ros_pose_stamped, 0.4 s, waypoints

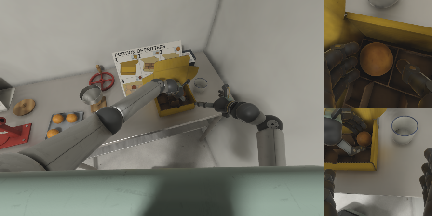R 532 -261 998, 70 29 -65, 35 -94 -5, 126, tips 0 -75 145, 23 74 147, 0 74 147, -23 74 147. L 666 -138 874, 42 -38 -83, -86 -45 -23, 59, tips 0 38 145, 23 -36 147, 0 -39 147, -23 -35 146. Base. Camera 122 -4 1615, 51 -1 -86, -2 -100 0
right_pose: {position: {x: 0.5319, y: -0.2613, z: 0.9983}, orientation: {x: -0.895, y: -0.150, z: -0.409, w: 0.095}}
right_gripper: {position: 0.1261}
right_thumb: {thumb_x: 0.0000, thumb_y: -0.0753, thumb_z: 0.1451}
right_index: {index_x: 0.0230, index_y: 0.0736, index_z: 0.1467}
right_middle: {middle_x: 0.0000, middle_y: 0.0736, middle_z: 0.1467}
right_ring: {ring_x: -0.0230, ring_y: 0.0736, ring_z: 0.1467}
left_pose: {position: {x: 0.6655, y: -0.1381, z: 0.8742}, orientation: {x: 0.799, y: -0.524, z: 0.290, w: 0.045}}
left_gripper: {position: 0.0586}
left_thumb: {thumb_x: 0.0000, thumb_y: 0.0377, thumb_z: 0.1452}
left_index: {index_x: 0.0230, index_y: -0.0355, index_z: 0.1465}
left_middle: {middle_x: 0.0000, middle_y: -0.0386, middle_z: 0.1467}
left_ring: {ring_x: -0.0230, ring_y: -0.0352, ring_z: 0.1462}
base: {forward: 0.0000, left: 0.0000, turn_left: 0.000}

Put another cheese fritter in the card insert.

right_pose: {position: {x: 0.5319, y: -0.2606, z: 0.9986}, orientation: {x: -0.895, y: -0.151, z: -0.409, w: 0.094}}
left_pose: {position: {x: 0.6510, y: -0.1171, z: 0.9411}, orientation: {x: 0.799, y: -0.524, z: 0.292, w: 0.045}}
left_gripper: {position: 0.0619}
left_thumb: {thumb_x: 0.0000, thumb_y: 0.0396, thumb_z: 0.1452}
left_index: {index_x: 0.0230, index_y: -0.0382, index_z: 0.1465}
left_middle: {middle_x: 0.0000, middle_y: -0.0391, middle_z: 0.1462}
left_ring: {ring_x: -0.0230, ring_y: -0.0367, ring_z: 0.1462}
